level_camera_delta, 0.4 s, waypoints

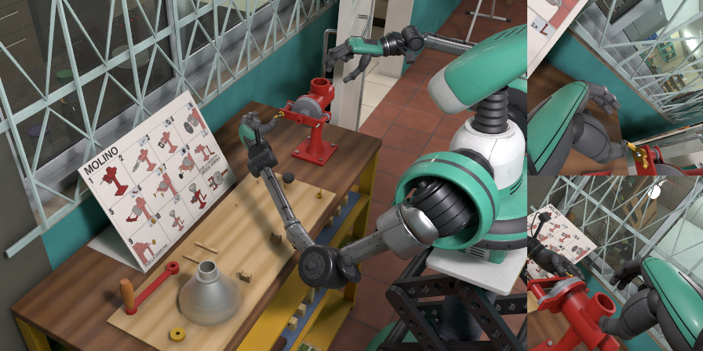R 212 740 1416, -60 80 -3, -80 -60 -5, 50, tips 15 15 124, 24 79 125, 6 80 125, -10 40 66, -21 39 59. L 3 853 1355, 50 0 87, 85 -17 -49, 48, tips 12 -17 124, 23 -80 125, 6 -80 125, -10 -40 66, -22 -39 59. Base. Camera 1024, 0 62 79, 100 0 0

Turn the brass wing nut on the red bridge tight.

R500500500500500500501t500500500i500500500m500500500r500500500l500500500 L498499501500500500499t506499500i500500500m500500500r500500500l500500500 B500500500
